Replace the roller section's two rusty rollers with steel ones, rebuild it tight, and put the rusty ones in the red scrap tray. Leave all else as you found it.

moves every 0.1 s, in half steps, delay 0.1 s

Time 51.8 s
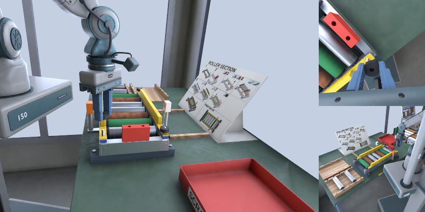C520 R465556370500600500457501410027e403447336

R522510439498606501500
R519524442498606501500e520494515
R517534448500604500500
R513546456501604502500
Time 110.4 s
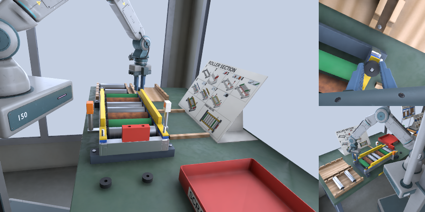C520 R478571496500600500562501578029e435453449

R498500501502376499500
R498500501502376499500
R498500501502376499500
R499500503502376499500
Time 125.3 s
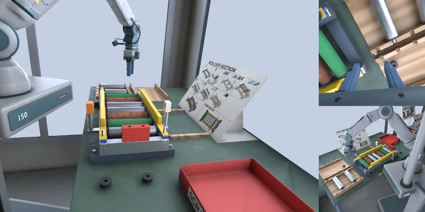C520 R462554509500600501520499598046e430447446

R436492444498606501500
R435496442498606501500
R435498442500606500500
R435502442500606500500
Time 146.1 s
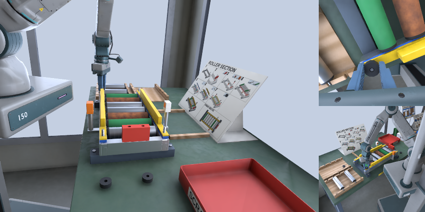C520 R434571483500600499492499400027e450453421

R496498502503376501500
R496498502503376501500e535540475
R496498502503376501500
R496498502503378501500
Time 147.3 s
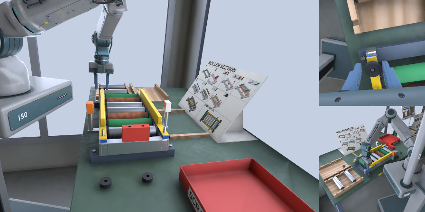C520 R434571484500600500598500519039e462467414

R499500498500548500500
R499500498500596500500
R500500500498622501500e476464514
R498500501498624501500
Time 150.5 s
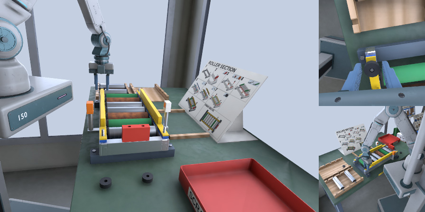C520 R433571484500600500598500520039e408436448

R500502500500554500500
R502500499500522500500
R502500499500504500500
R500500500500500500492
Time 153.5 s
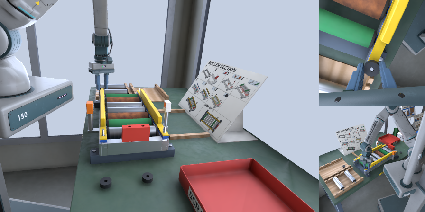C520 R434570483500600500433500425029e441445427

R496498502503376501500
R496498502503376501500
R496496502503376501500
R496496502502376499500
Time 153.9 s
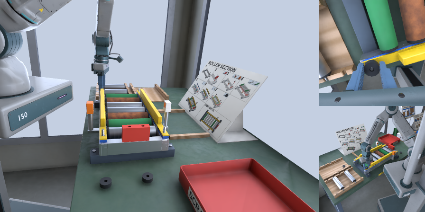C520 R434570483500600499514499401029e450452421

R496494502502378499500
R496492502503380501500
R496494502503390501500e531536476
R498498501503408501500
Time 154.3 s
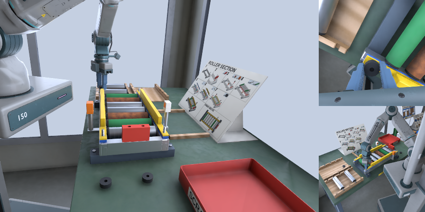C520 R434569484500600500583499445029e456458417

R498498501501446502500
hold
R496500502500498500500
hold
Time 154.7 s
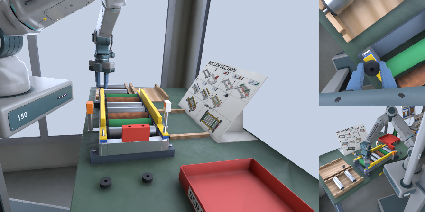C520 R434569484500600500597500475029e459463414

R496502502500500500500
hold
hold
R496482502
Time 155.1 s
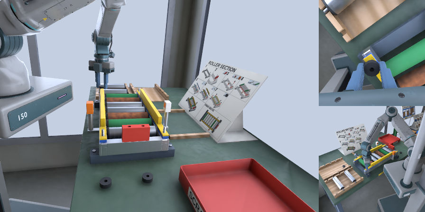C520 R434569484501600500597499476029e459462414

R499462503
R504442509501506502500
R515438517500510500500
R534454539500520500500
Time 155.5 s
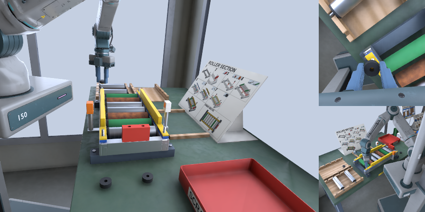C520 R434561485500600500597500474029e457459412

R550476563498530501500
R567496585498542501500
R578502598500548500500e511542570
R584510602500552500500
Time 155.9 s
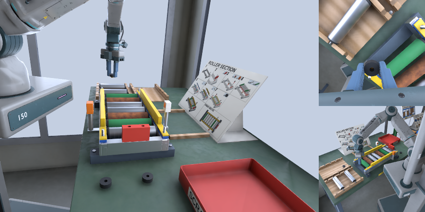C520 R443556496500600500590500457029e457460418

R586516601500554500500
R584524602499554498500
R581532601501554497500
R579544597501554497500
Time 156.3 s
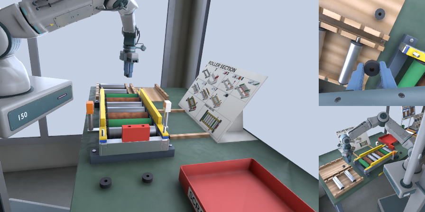C520 R462559519499600499565500424029e458471434

R577558592501554497500
R565578582501552497500
R554594567501548497500
R538596546501536497500e479600559
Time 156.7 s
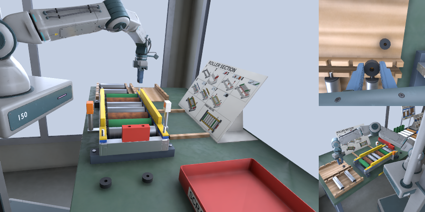C520 R475570535499600500537500407029e455488453

R523586525501524497500
R511564508
R504542503500504500500
R501526502
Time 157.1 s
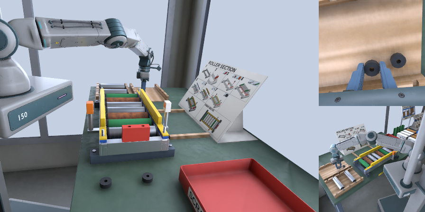C520 R481587542500600500519500402029e451504462

R498520501500500500500
R500512500
R499504498
hold
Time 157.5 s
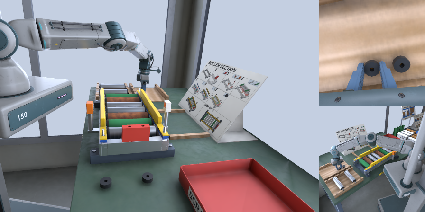C520 R481590542500600500519500402029e451507463

hold
R500500500
hold
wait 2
R500500500500500500518
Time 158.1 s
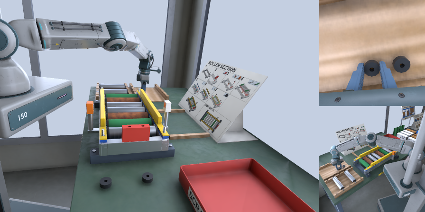C520 R481590542500600500519500402029e451507463

hold
hold
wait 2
R499486498
R499468498
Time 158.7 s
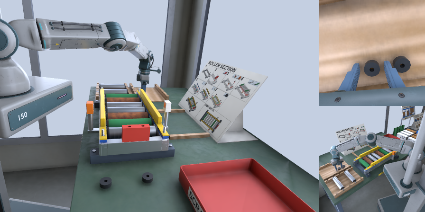C520 R481590542500600500519500402047e450507463

R498438490500504500500
R492416477500510500487
R484402452500524500500
R477406423500540500500
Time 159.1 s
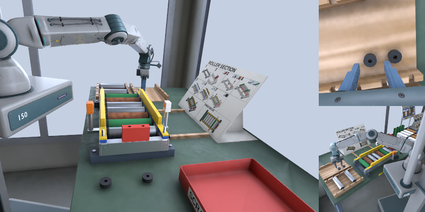C520 R480580540500600500516500401047e452498460

R468422396501550502500e525378395
R461438381501554502500e515384391
R458456374499556503500e500394394
R457466372499558503500e486400400
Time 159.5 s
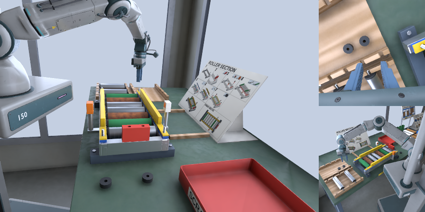C520 R474564521501600501485501401034e457474440

R458478369499558503500
R457482368499556503500
R456488366499556503500
R457492368499556503500
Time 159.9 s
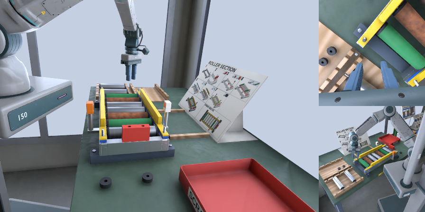C520 R467559499501600501452501412034e451454421

R458498369499556503500
R459500371499556503500
R459502371498556501500
R460504369498554501500
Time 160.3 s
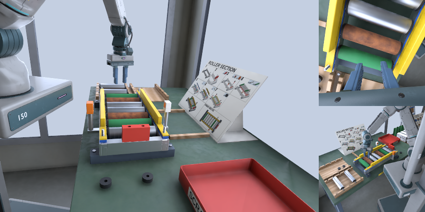C520 R457558469500600501419501441034e439439407

R461510377498544501500
R465514388499534503500
R474518417501520502500
R483520446
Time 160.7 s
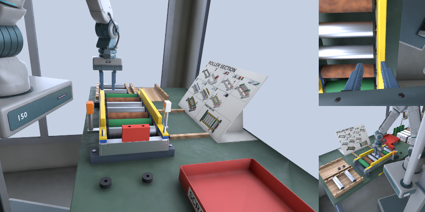C520 R449560444500600500405500469034e425430399

R492518475
R497508493498500501500
R499502498
hold
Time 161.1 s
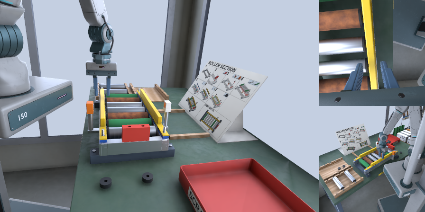C520 R446563437500600500404500473034e424429397

R500500500
R501506502e509504500
R500526500e527514509
R500544500e540522523
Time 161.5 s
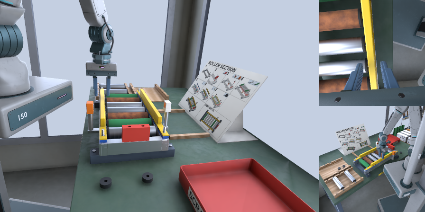C520 R446563437500600500404500473034e425429397

R498550501e540524532
R498544501e533522533
R497532499e524516526
R499522498e516510519
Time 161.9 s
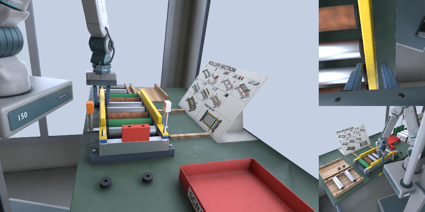C520 R446573437500600500404500473034e433434402

Re507506510
hold
hold
R500500500500500500466
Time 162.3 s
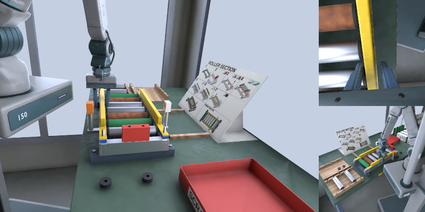C520 R446575437500600500404500473034e435435405

hold
hold
hold
hold
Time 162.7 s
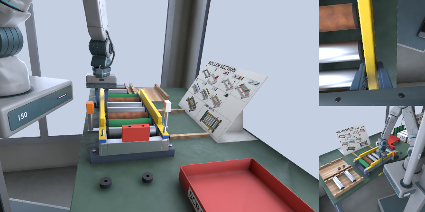C520 R446575437500600500404500473019e435435405

hold
hold
R500484500
R501468502
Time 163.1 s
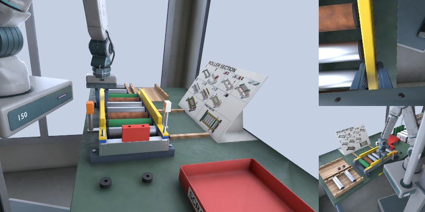C520 R446575437500600500404500473019e435435405

R501456502
R501452502
R505440502
R512426503499500498500
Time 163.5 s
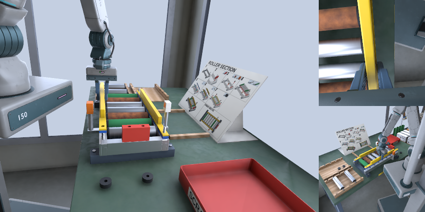C520 R446568437500600500404500473019e429432399

R533414509
R556412515
R582424523
R599442526
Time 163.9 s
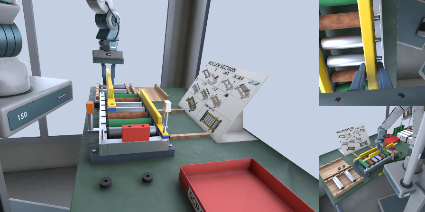C520 R454549440500600500404500473019e418426393

R609464530
R613478533
R615490532
R615496532
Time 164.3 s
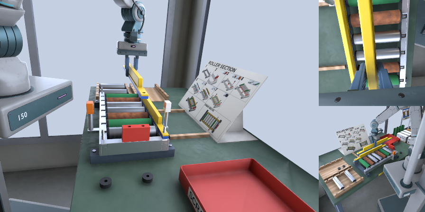C520 R476542446500600500404499473019e428432391

R615506532
R613514533
R605536530
R594560526e576582526
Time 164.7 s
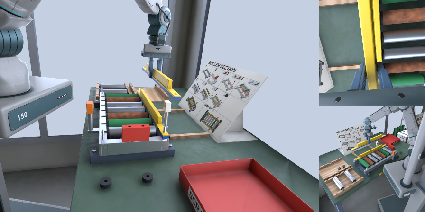C520 R499544452499600500404499473019e444443394

R574586520
R556602515
R536610511
R524612509
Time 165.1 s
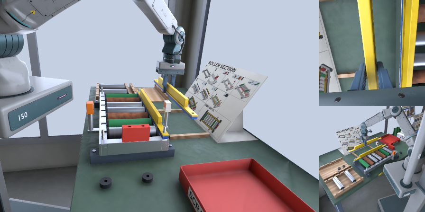C520 R512559456499600500404499473019e459460399

R513608505
R505596502
R502572499
R500548500
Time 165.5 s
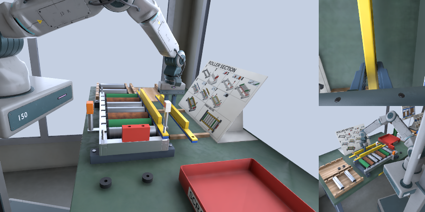C520 R516583457500600500404500473019e466473404

R500528500
R498520501
R499510498
hold
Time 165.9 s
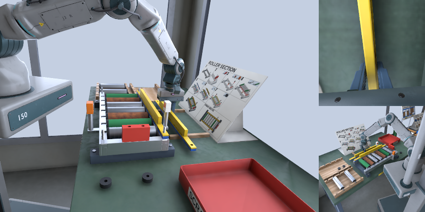C520 R516589457500600500404500473019e468478405

hold
R500498500
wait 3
R500500500500500500515
hold
hold
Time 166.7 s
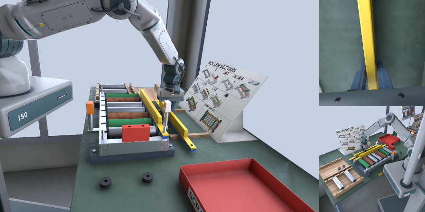C520 R516589457500600500404500473025e468478405

hold
R500494500
R499478498
R499460498
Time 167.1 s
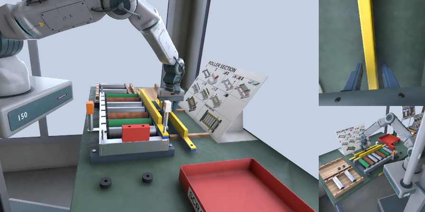C520 R516588457500600500404500473034e468478405

R499448498
R497438499
R490424498
R475414494
